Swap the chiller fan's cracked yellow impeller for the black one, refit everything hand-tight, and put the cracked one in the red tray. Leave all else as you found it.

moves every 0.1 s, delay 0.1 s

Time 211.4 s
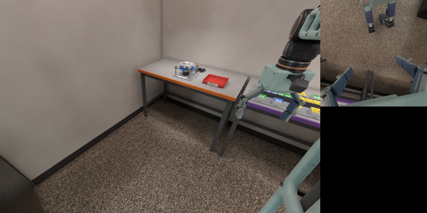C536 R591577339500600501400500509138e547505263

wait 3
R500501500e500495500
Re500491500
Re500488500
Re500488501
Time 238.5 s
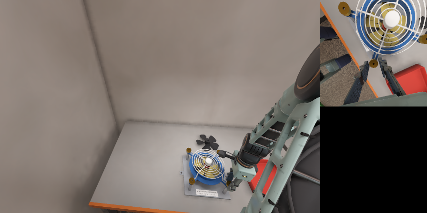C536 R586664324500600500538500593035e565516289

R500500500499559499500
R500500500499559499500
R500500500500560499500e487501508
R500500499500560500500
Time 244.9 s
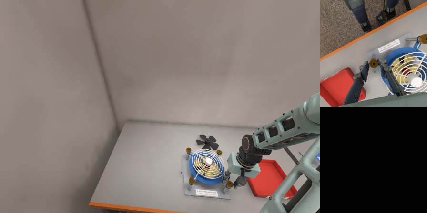C536 R586664324500600500407500538035e576517282

R500500500499559500500e487498509
R500499500499560499500
R500500500500559499500
R500500500500559500500
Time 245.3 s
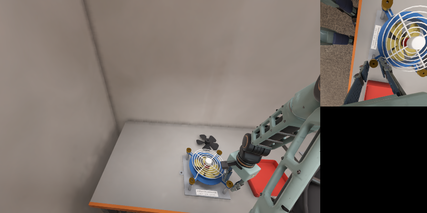C536 R586664324500600500472500596035e569516286

R500500500500559500500
R500500500500560499500
R499500499500560499500e488500508
R500500500500559500500
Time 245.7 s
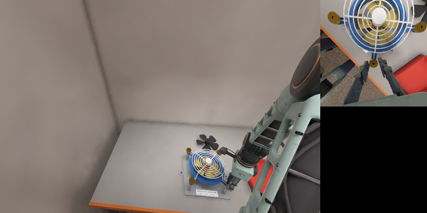C536 R586664324500600500557500582035e563516290

R501500500500559500500
R500500500500560499500
R499500500500559499500
R500500500500556500485
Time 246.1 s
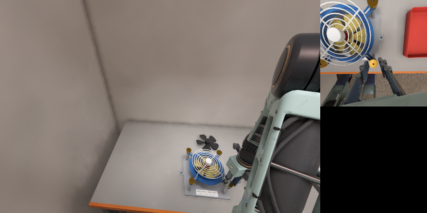C536 R586664324500600500600500507035e557516294

R500500500500535500500
hold
hold
hold
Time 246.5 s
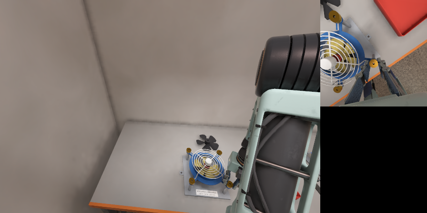C536 R586664324500600500589500454027e553517296

R500500500499500500492
R500500500500496500500
R500500500500476500500
R500500500500454500500e513498491
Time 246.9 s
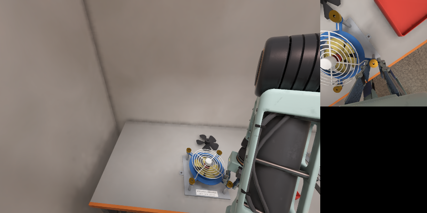C536 R586664324500600500590500456027e553517296

R500500500500444500500
R500500500500441500500
R500500500500442500500
R500500500500442501500
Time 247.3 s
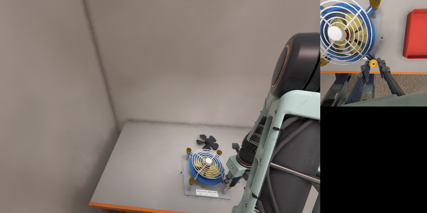C536 R586664324500600500595500531027e559516293

R500500500500443501500
R500500500500442500500e516500490
R500500500500443500500
R500501500499443501500
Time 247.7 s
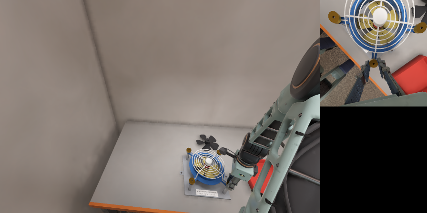C536 R586664324501600500537500593027e565516289

R500501500499442501500
R500501500500442501500
R500501500500442500500
R500501500499442500500
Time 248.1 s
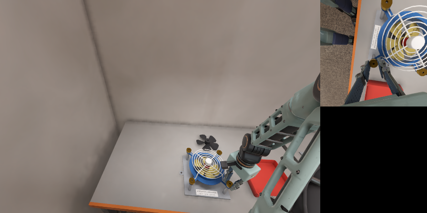C536 R586664324500600500453500588027e571516285

R500501500499443501500e518504489
R500501500500442501500
R500501500500441501500
R500501500500443500500
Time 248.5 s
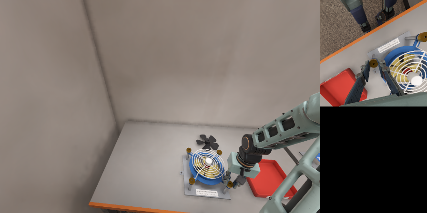C536 R586663324500600500402500520027e577517281

R500501500500443501500
R500501500500442501500e521507488
R500501500500443500500
R500501500500442501500
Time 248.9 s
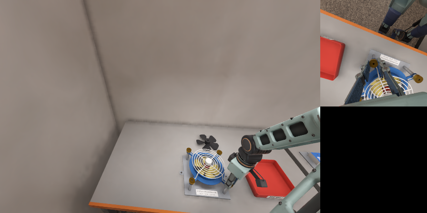C536 R586663324500600500421500438027e584519276

R500501500500442501500e522511487
R500501500500442500500
R500501500500443500500
R500501500499443500500e522515487
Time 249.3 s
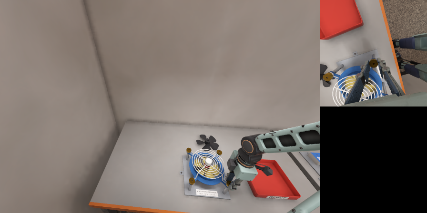C536 R586663324500600500497500400027e593523271

R500501500499442500500
R500500500500442501500
R500498500500441501500
R500496500500445500500
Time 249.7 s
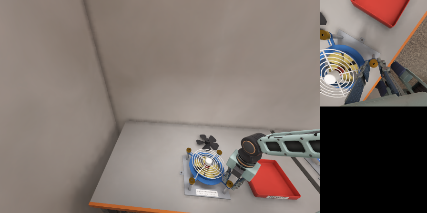C536 R586663324500600500574500433027e602529265

R500496500500466500500
hold
hold
hold
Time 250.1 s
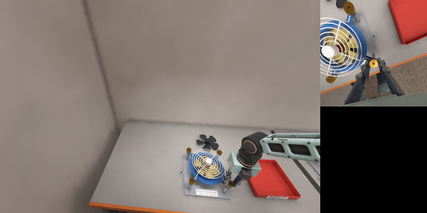C536 R586662324500600500598500479027e606532262

R500491500500515500500e495493497
R502482500500532500500
R507480501500544500500
R512485503500551500500
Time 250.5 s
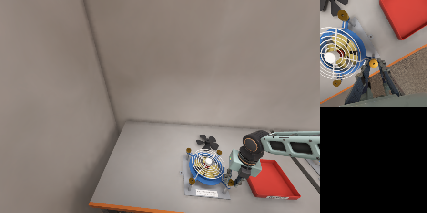C536 R587659324500600500590500457027e603529261

R520494506500555500500
R525504507500555500500
R526513507500555500500e500503516
R525517506500555499500e502506519
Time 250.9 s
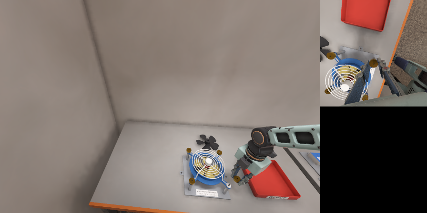C536 R594656326500600500533500406027e596524263

R522521505500555499500
R518524504500555499500
R513527503500555499500
R509527503500555499500
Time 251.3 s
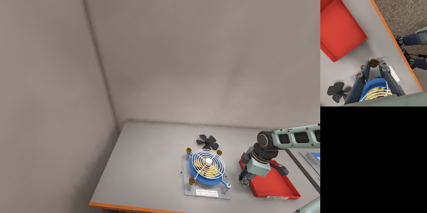C536 R604665328500600500452500412027e597527273

R505527501500555499500
R503526500500555499500
R501523500500555499500
R500520500500554500500
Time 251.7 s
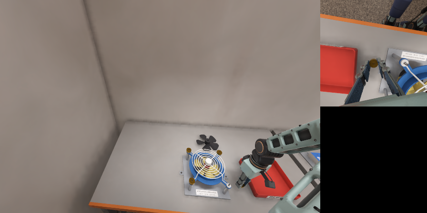C536 R607677329500600500403500476027e596532286

R500517500500547499500
R500516500500538499500
R500513500500521500500
R500510499500507500500
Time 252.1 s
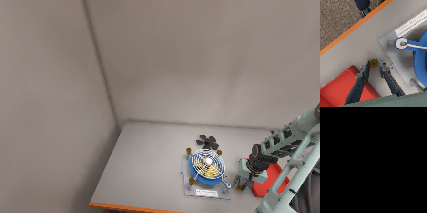C536 R607685329500600500411500545027e592535296

R500505499
hold
hold
R500502500500500500515
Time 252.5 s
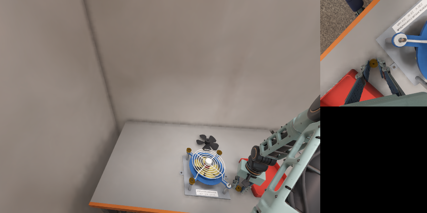C536 R607687329500600500414500551027e592537298

hold
hold
hold
hold
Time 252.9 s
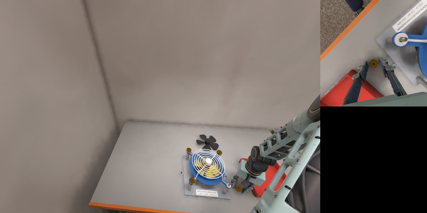C536 R607688329500600500414500551042e592537298

hold
R499492500500505500500
R499478500500515500500
R500464501500530500495e484475483
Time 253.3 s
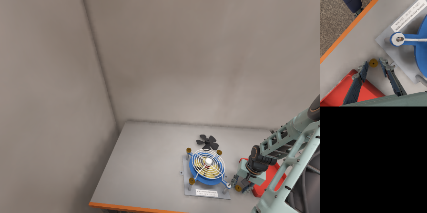C536 R607685329500600500417500556042e591536298

R500454503500546500500
R496453510500555500500
R490455521500558500500
R487462532500559500500
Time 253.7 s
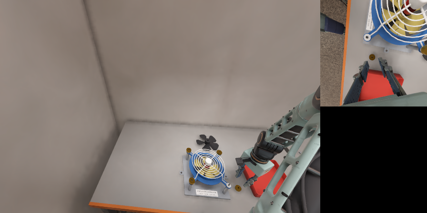C536 R606666332500600500472500596037e581524292

R484470540500559500500
R481478544500558500500e472501520
R480480547500559500500e474504521
R481486545500558500500e475508524
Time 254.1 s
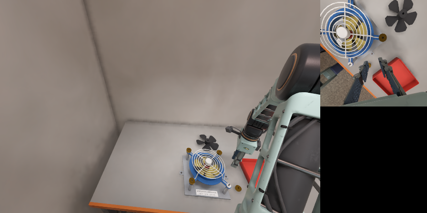C536 R598653350500600500557500582037e565521297

R482493544500558499500e476513527
R485506535500558499500
R490518522501559499500
R496523510501553499500
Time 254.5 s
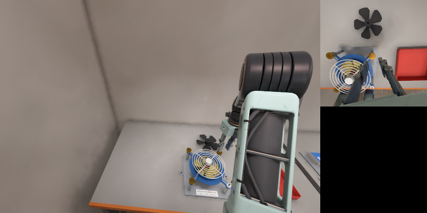C536 R590653366500600499600500509037e555526308

R500520503501543500500
R501513500501528500500e488510512
R501505500500512500500
R499501500
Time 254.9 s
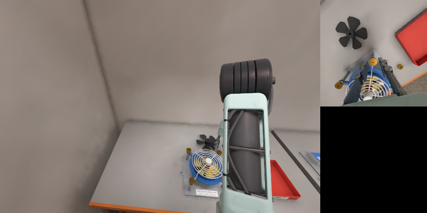C536 R589660368500600500589500455037e549532316

hold
hold
R499506500
R499511499e497506506
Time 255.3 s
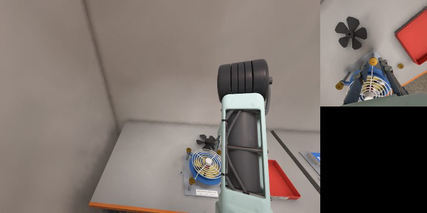C536 R589660368500600500589500455037e548532317

R499511499e495507507
R499507500500500500483e495505505
R500503500
hold
